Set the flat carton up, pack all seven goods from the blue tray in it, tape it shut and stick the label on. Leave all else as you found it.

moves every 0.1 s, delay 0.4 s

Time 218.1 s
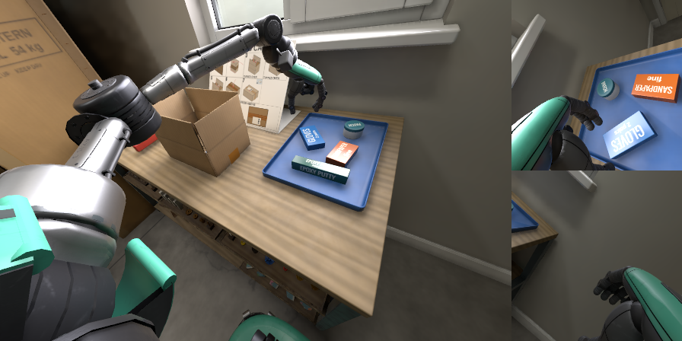C544 R620560285511597524538474589061t515509624i521585625m504585626r488585622l473587609e610558176 L529565372494599513401496489054t515488624i524419626m507418625r490460566l478461559e436524321 E534531

hold
hold
hold
hold
hold
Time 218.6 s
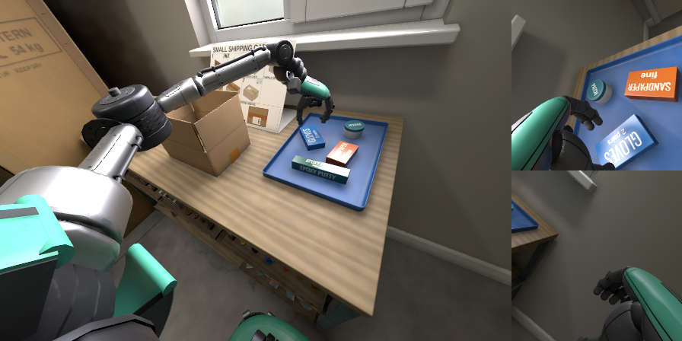C544 R620560285511597524537474589061t515509624i521585625m504585626r488585622l473587609e610558175 L533573372496599516400497493054t515488624i524419626m507418625r490460566l478461559e439529322 E534531

L501510500t500505500i500494500m500495500
L502519500t500509500i500490500m500491500e500504500
L502522499
L501519499t500505500
L500517499
L500515500
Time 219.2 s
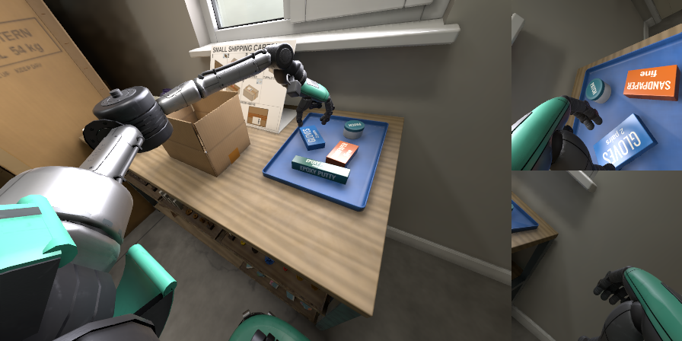C544 R620560285511597524537474589061t515509624i521585625m504585626r488585622l473587609e610558176 L533576372496599516400497493060t515490624i524416626m507415625r490460566l478461559e439529322 E534531

L500514500
L500511500
L500506499
hold
hold
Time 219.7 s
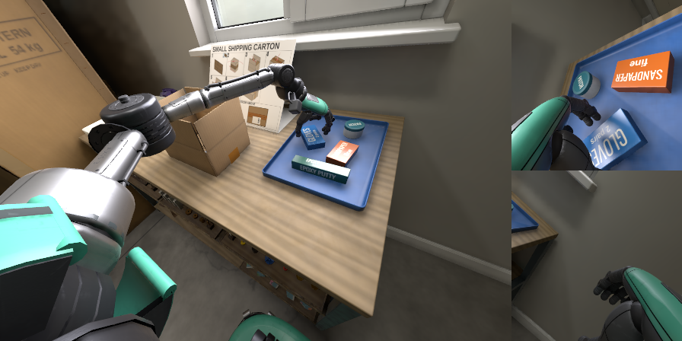C544 R619560285511597524537474589061t515509624i521585625m504585626r488585622l473587609e610558175 L534585371495599516400497493073t515497624i524409626m507409625r490460566l478461559e439532322 E534531

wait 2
Lt500497500i499502500m500503500
Lt500491500i499508500m500508500
Lt500488500i500511500m500512500
L500500500t500488500i500511500m500512500
Lt500489500i500511500m500512500
Lt500499500i500501500m500501500
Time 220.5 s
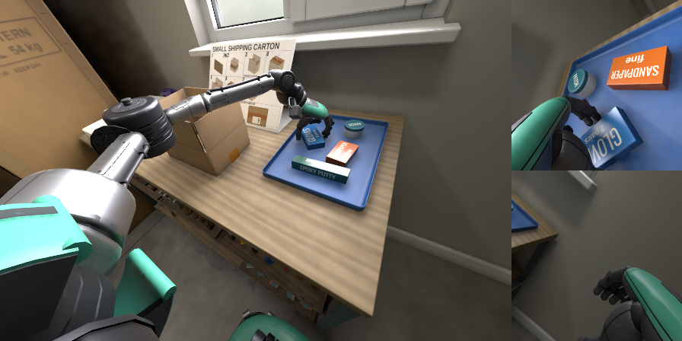C544 R619560285511597524537474589061t515509624i521585625m504585626r488585622l473587609e610558175 L534588371496599516400497493072t515497624i524410626m507410625r490460566l478461559e439533322 E534531

Lt501492499i500502499m500502499r500500498l501500499
Lt501484498i499504499m499505498r500500497l501500497
Lt501482498i499506499m499507498
Lt501482497i499510499m500510498r500500497l501500497
Lr500500497
Ll501499498
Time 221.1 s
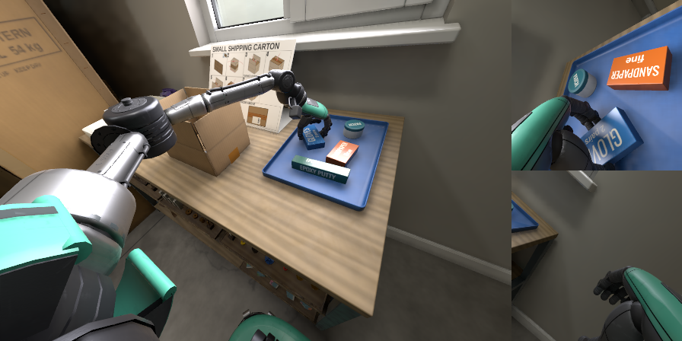C544 R619560285511597524537474589061t515509624i521585625m504585626r488585622l473587609e610558175 L534588371496599517400497493052t515488625i524421626m507421626r490460565l479461559e439533322 E534531

Lr500499497l500500498
hold
Lr500499497l500500498
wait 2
Lr500499498l500499499
hold
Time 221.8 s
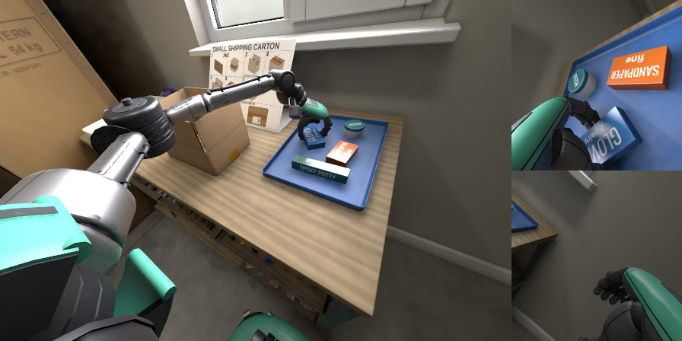C544 R619560285511597524537474589061t515509624i521585625m504585626r488585622l473587609e610558175 L534588371496599516400497493049t515486624i524421625m507421625r490459559l479461553e439533322 E534531

hold
L500472499
L499445499r500499499l500499500e498478499
L497432500501498500500e500472499
L494434500500495501500e501475498
L487437502499490500500e496474496
L479440504499484500500e492475495
L471446506499478501500e487478493
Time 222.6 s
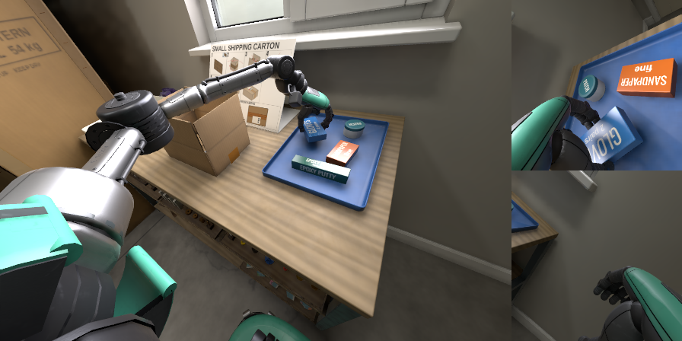C544 R619560285511597524537474589061t515509624i521585625m504585626r488585622l473587609e610558175 L534577371496599517400497493049t515486624i524421625m507421625r490458556l478459551e439529322 E534531

L465452506499473501500
L460458507499471501500
L456463509499471501500
L450471510499471501500
L445479511499471501500e478493490
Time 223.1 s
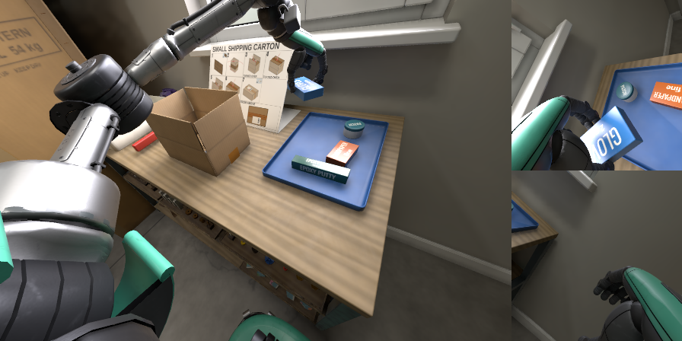C544 R619560285510597524537474589061t515509624i521585625m504585626r488585622l473587609e610558175 L525544373491599514405496470049t515486624i524421625m507421625r490457556l478459551e435516319 E534531

L440487512499473501500e475497489
L437494512499474501500e475502490
L436499512499475502500e476506490
L436499513499476502500e478507490
L436499513499476501500e481507491
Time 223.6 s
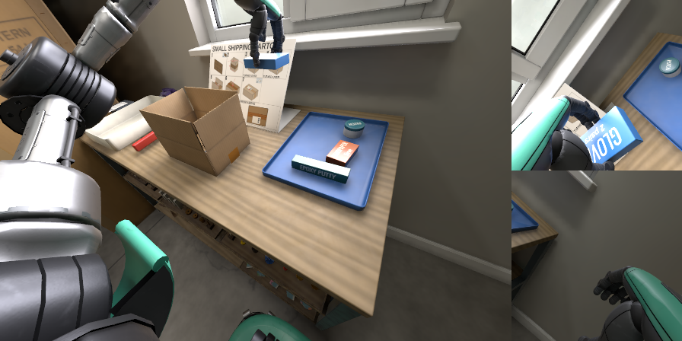C544 R619560285511597524537474589061t515509624i521585625m504585626r488585622l473587609e610558175 L496526378484599505438494422049t515486624i524421625m507421625r490457556l478459551e422510313 E534531

L435499513499476501500e484506492
L435501512499476502500e486506492
L437506512499476502500e488505493
L444519511499478501500
L453535509499482501500
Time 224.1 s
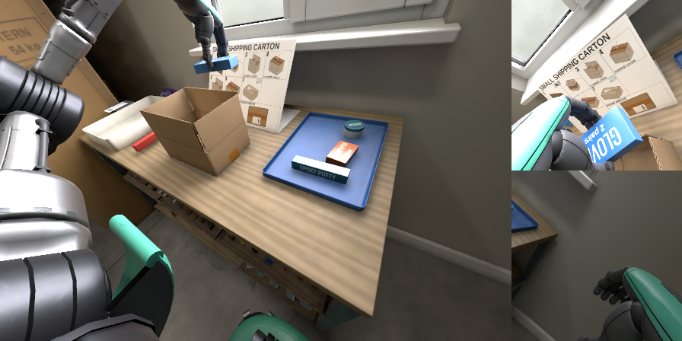C544 R620560285511597524537474589061t515509624i521585625m504585626r488585622l473587609e610558175 L462524385483599496479492403049t515486624i524421625m507421625r490457556l478459551e411513308 E534531

L469551506500489502500
L486560503500495501500
L497563501
L500564500
L500563500
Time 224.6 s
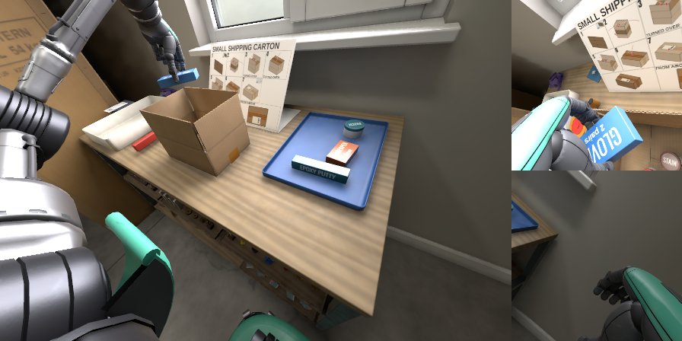C544 R619560285511597524537474589061t515509624i521585625m504585626r488585622l473587609e610558175 L433535390485598488518491402049t515486624i524421625m507421625r490457556l478459551e403520304 E534531

L500561500
L500550499
L500538499
L500527500
L500519500
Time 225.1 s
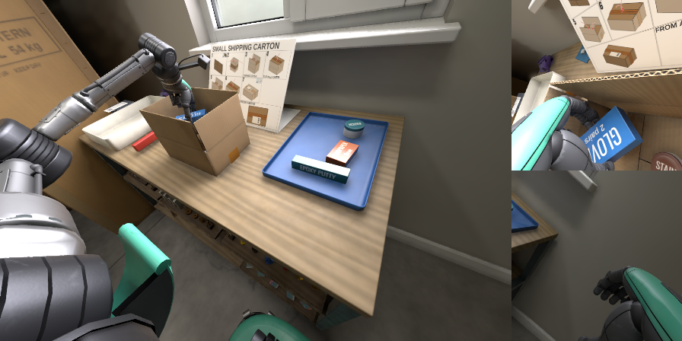C544 R619560285511597524537474589061t515509624i521585625m504585626r488585622l473587609e610558175 L431566390485598487520491402049t515486624i524421625m507421625r490457556l478459551e398528301 E534531

L500509500
hold
hold
Lt500486498i500506499m499507498
Lt500495500i500502500m500503500
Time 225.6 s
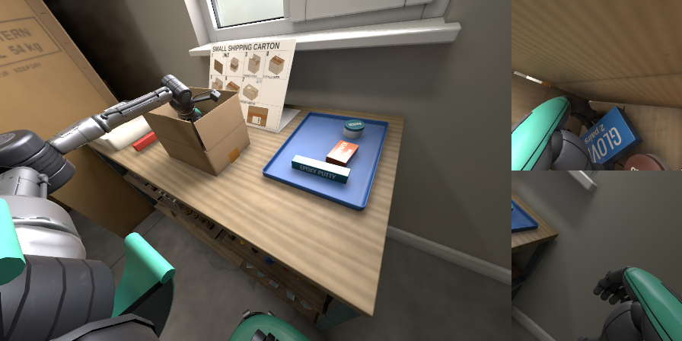C544 R619560285511597524537474589061t515509624i521585625m504585626r488585622l473587609e610558175 L431585390485598487520490402049t515486624i524421625m507421625r490457556l478459551e397531300 E534531

Lt500501500i500499500m500499500
Lt500501500i500499500m500499500
L500500499t500501500i500498500m500498500
Lt500502500i500498500m500498500
Lt500505500i500495500m500494500r500501502l500501501
Lt500505500i500495500m500494500l500501504
Li500496500r500501505l500501503
Ll501501505
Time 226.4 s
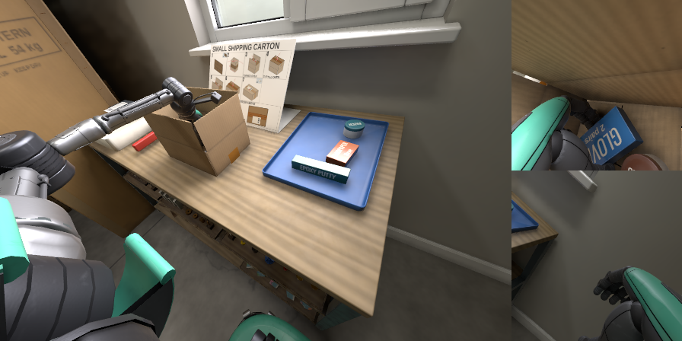C544 R619560285511597524537474589061t515509624i521585625m504585626r488585622l473587609e610558175 L431586390485598488520491402054t515488624i524419625m507419626r490457556l478459551e397531300 E534531

L500498500r500501507l501501504
L500494500r500501505l501501504
L500485500r500501503
L500463500r500500502
L500443500l500500501
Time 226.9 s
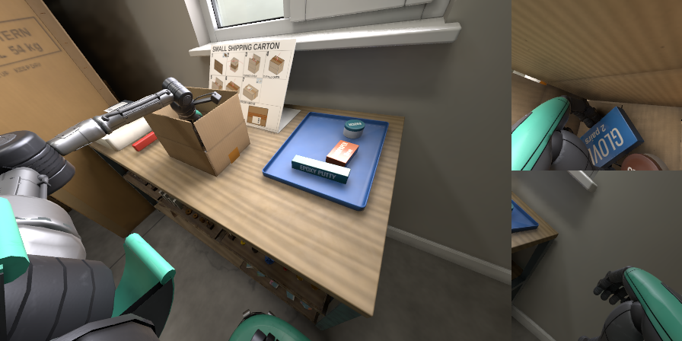C544 R619560285511597524537474589061t515509624i521585625m504585626r488585622l473587609e610558175 L431586390485598488520491402065t515493624i524414625m507413626r490459561l478460556e396531300 E534531

L500433500e505487505
L501433499e508484508
Re500498499 L504433498500502501500e511481508
L510437496500504501500e514480509
L527448490500511500500
